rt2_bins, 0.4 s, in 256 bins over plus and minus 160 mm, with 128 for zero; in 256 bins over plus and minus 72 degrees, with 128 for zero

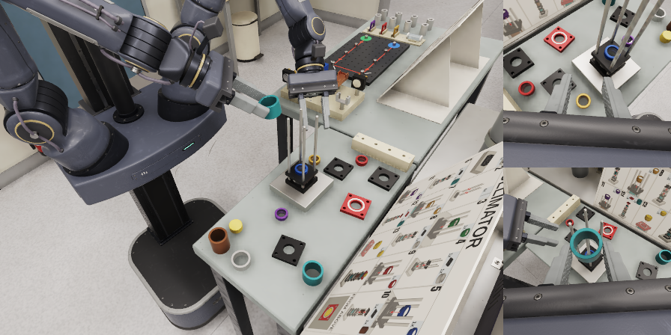R 432 119 258, 53 60 -60, 75 -66 0, 39. L 444 270 120, 58 -49 -65, -64 -76 0, 38. Base. Camera 834 -220 630, -56 41 -72, 67 74 -9

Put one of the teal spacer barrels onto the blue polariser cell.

0 138 140 127 128 128 128 171 128 128 128 128 128 128 167 128 128 128
